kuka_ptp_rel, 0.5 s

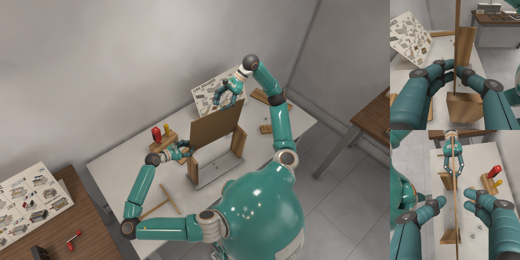R joints 117 65 -30 88 125 -104 78, 418 -117 533, 5 63 -78, 100 -8 1, 28, tips 0 -23 145, 12 22 146, -12 22 146. L joints 74 74 -37 117 135 -48 43, 432 48 319, -2 -93 -36, -100 4 -3, 0, tips 0 8 144, 12 -5 146, -12 -5 145. Torso joints 430. Base. Camera -147 451 1403, 48 -36 -80, -61 -79 -2

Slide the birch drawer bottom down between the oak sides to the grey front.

R: PTP_REL {A1 -3.14, A2 0.94, A3 0.67, A4 3.49, A5 -0.18, A6 2.07, A7 0.04}
R: GRIP(27.9)
